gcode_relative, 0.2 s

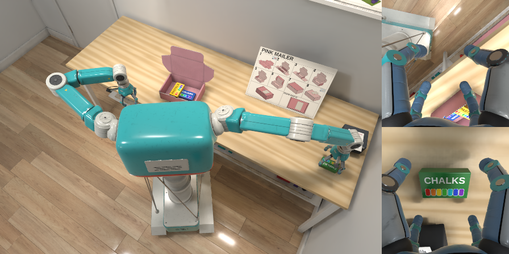R -68 -810 61, -1 0 -100, 98 20 -1, 117, tips 0 -65 123, 65 0 123, 0 65 123, -65 0 123. L 340 231 135, 0 0 -100, 56 83 0, 71, tips 0 42 123, 42 0 123, 0 -42 123, -42 0 123. Base. Camera -619 -145 1322, 53 3 -84, -3 -100 -5

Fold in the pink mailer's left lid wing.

T1 G91 G1 X0.5 Y-0.6 Z-21.7 A0.0 B0.0 C0.0 S118.8
T2 G91 G1 X0.0 Y0.0 Z0.0 A0.0 B0.0 C0.0 S71.5
